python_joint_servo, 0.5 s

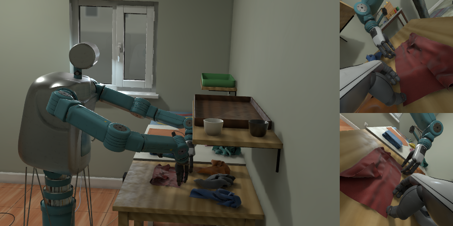R joints 80 29 -82 62 103 -54 -52, 609 -135 18, -1 -1 -100, 29 96 -2, 34, tips 15 22 124, 21 71 125, 4 71 125. L joints 82 -2 -63 19 93 -67 -76, 639 41 18, 0 1 -100, -11 99 1, 35, tips 15 -22 125, 21 -71 126, 4 -72 125. Torso joints 224. Base. Camera 613 -1930 710, -4 98 -21, 100 4 4
right.servo_j([1.401, 0.508, -1.425, 1.085, 1.794, -0.940, -0.902])
right.gripper.move(0.034)
right.move_thumb(0.015, 0.022, 0.124)
right.move_index(0.021, 0.071, 0.125)
right.move_middle(0.004, 0.071, 0.125)
left.servo_j([1.424, -0.029, -1.091, 0.326, 1.625, -1.172, -1.323])
left.gripper.move(0.035)
left.move_thumb(0.015, -0.022, 0.125)
left.move_index(0.021, -0.071, 0.126)
left.move_middle(0.004, -0.072, 0.125)
torso.move(0.224)
base.move(0.000, 0.000, 0.000)

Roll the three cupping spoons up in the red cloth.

right.servo_j([1.385, 0.492, -1.420, 1.055, 1.794, -0.933, -0.925])
right.gripper.move(0.028)
right.move_thumb(0.015, 0.026, 0.124)
right.move_index(0.021, 0.066, 0.125)
right.move_middle(0.004, 0.066, 0.125)
left.servo_j([1.440, -0.086, -1.074, 0.198, 1.635, -1.166, -1.400])
left.gripper.move(0.027)
left.move_thumb(0.016, -0.028, 0.125)
left.move_index(0.021, -0.067, 0.125)
left.move_middle(0.004, -0.067, 0.125)
